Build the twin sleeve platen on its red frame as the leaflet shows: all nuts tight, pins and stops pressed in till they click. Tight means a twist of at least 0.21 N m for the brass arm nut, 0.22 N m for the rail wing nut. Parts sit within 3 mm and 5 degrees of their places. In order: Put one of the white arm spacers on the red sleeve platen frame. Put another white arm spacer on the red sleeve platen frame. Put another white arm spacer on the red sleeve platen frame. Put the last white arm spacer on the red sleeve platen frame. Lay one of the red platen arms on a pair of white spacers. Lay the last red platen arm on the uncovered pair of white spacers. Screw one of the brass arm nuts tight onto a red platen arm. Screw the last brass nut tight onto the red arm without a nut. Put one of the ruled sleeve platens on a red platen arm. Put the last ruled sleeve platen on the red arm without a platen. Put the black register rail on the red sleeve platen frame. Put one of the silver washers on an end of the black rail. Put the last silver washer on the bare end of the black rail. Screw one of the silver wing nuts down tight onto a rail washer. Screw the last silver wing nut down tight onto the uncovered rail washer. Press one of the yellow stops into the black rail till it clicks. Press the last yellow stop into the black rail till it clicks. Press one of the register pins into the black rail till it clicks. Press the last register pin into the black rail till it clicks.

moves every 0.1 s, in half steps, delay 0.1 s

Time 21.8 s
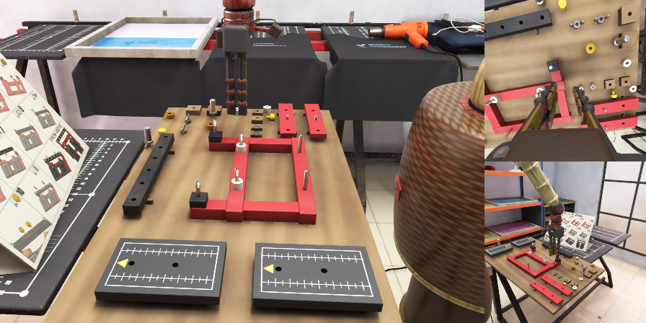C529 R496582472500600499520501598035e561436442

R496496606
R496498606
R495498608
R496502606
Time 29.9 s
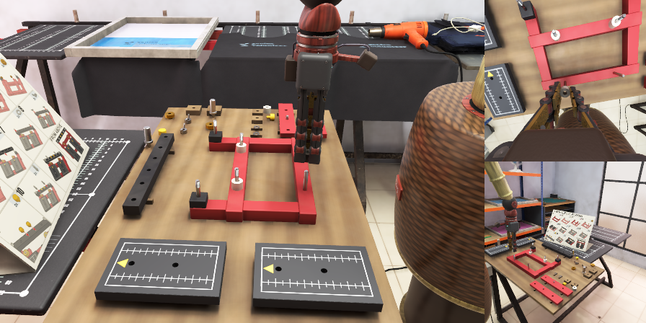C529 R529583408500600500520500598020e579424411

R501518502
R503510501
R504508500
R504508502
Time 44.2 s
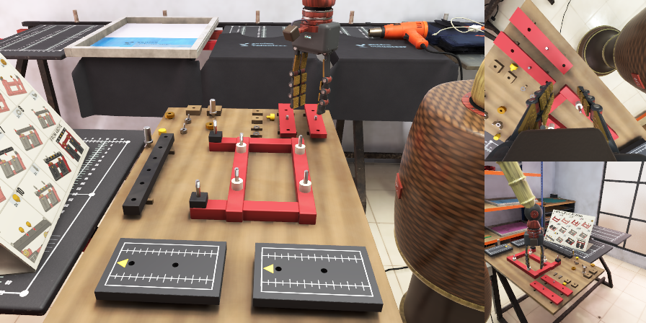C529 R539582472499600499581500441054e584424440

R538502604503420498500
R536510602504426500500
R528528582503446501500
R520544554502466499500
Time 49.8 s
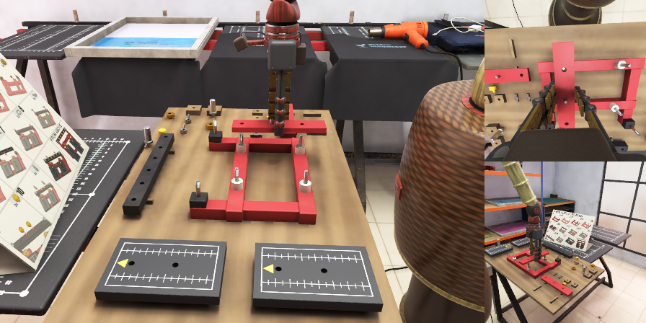C529 R518585445501600500495500400039e571428429

hold
hold
hold
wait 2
R501496502
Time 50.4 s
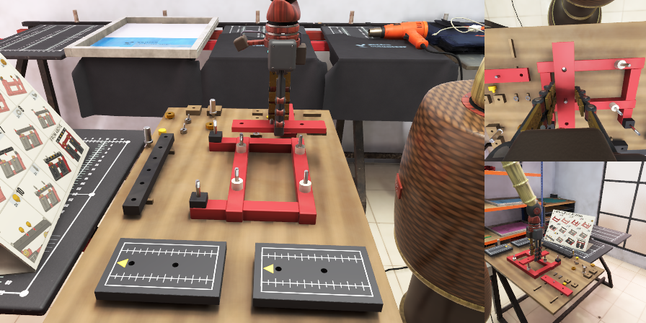C529 R518585446500600499495499400039e571428429

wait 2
R503496501
hold
R503498501
R501502502
R501510502
R501512502
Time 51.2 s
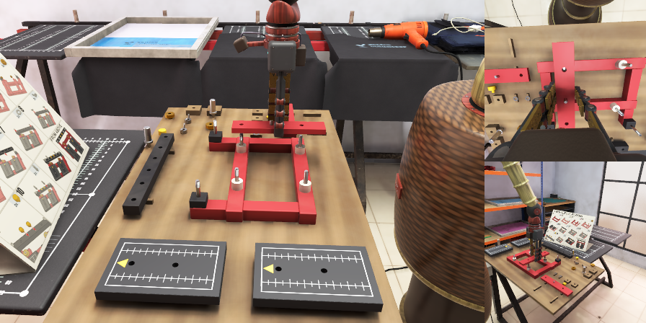C529 R518586446500600499495499400039e570429429

R503510501
R503508501
R504508500
hold
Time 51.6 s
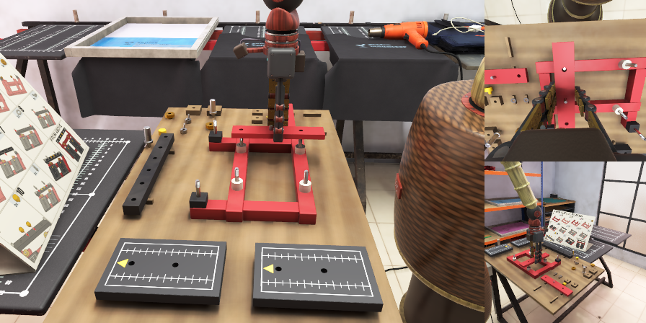C529 R518589446500600499495499400039e568430430

hold
hold
R503508501
R503520501
R502524499
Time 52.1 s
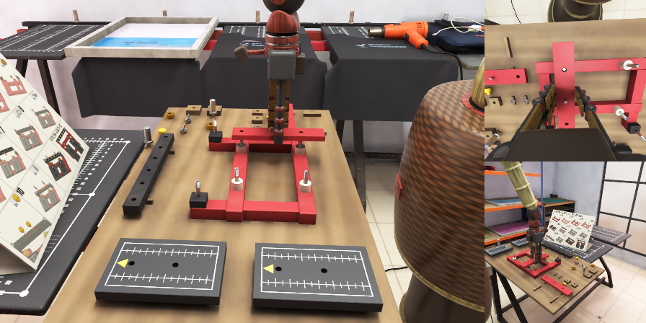C529 R518591446500600499495499400039e567432431

R500520500500500500510
R501510502
hold
hold
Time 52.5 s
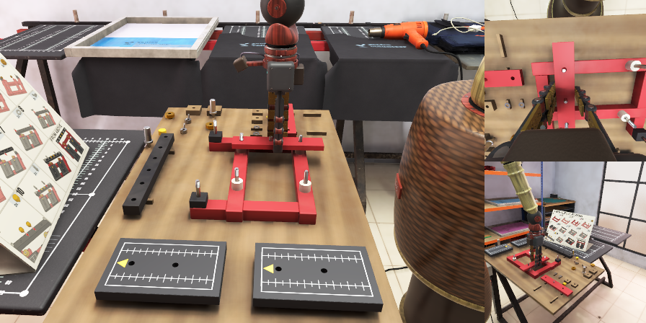C529 R518595446501600499495499400039e564434431

hold
hold
hold
hold
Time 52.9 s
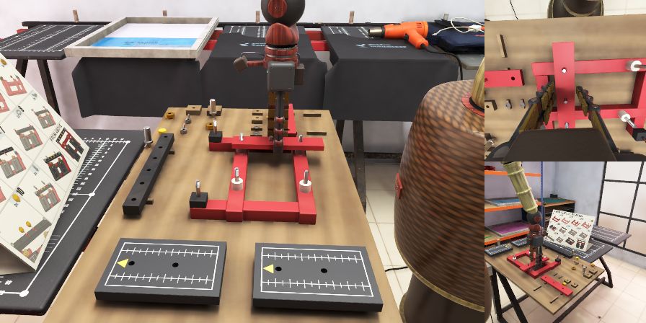C529 R518595446500600499495500400049e564434431

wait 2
R503480501
R503460501500498500505
R502440511501488502500
R507434522500472500500
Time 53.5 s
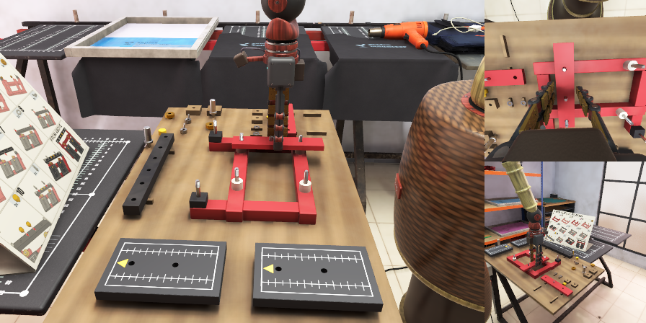C529 R518590446500600500496500400049e569430430

R508452535500442500500
R510478546499414498500
R511494547499400498500
R509496544500400500500
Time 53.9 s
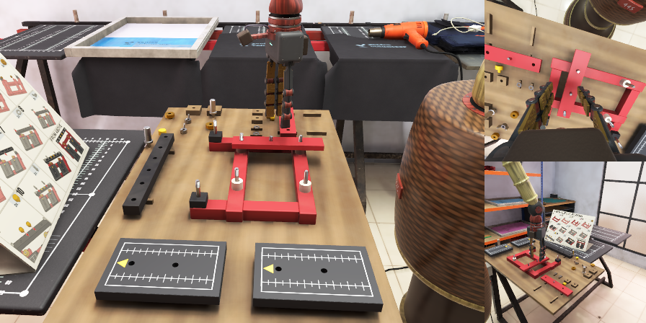C529 R520582454500600499543499410054e574427433

R510496539500400500500
R511496536502398499500
R511496536503398501500
R510496534501398502500
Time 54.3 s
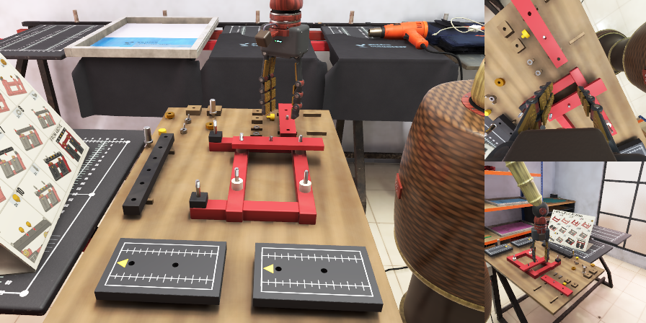C529 R521582462501600500592499462054e575427436

R509496532500400500500
R506498532500400500500
R506498532502398499500
R508498531502398499500
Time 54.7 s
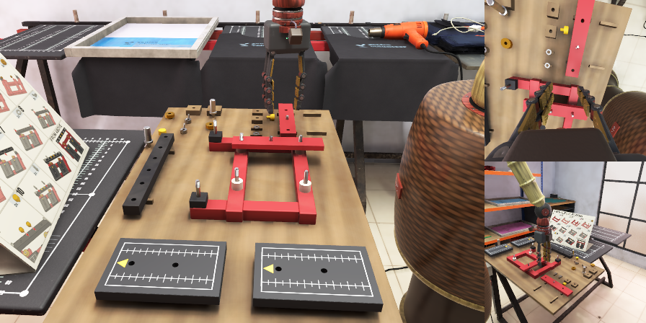C529 R522582469500600500594500534054e575428439

R509496530500398500500
R509496530500400500500
R508496531501400502500
R508498531501398502500
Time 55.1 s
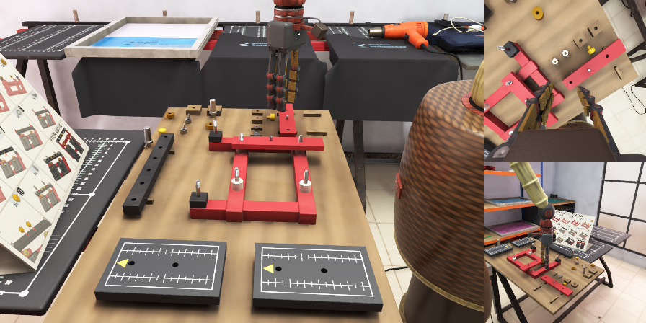C529 R524582475500600500547500588054e576428443

R508498531500398500500
R509498532502400499500
R509498532502400499500
R510498534500398500500
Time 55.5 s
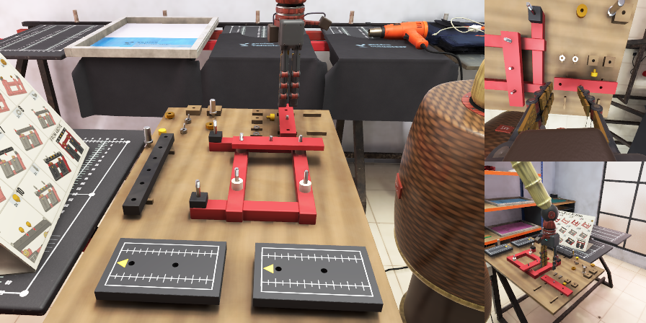C529 R525582482500600500475500597054e576429446

R510498534500398500500
R509502537501400502500
R509506540501400502500
R510510541503404501500
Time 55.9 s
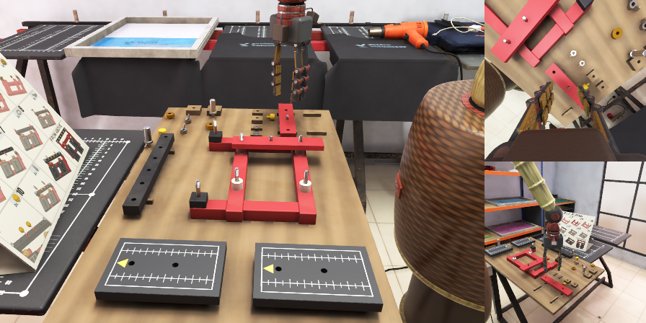C529 R526583490500600499416500555054e576431451

R509524532502422499500
R507536519502444499500
R504538507500470500500
R503530501501490502500
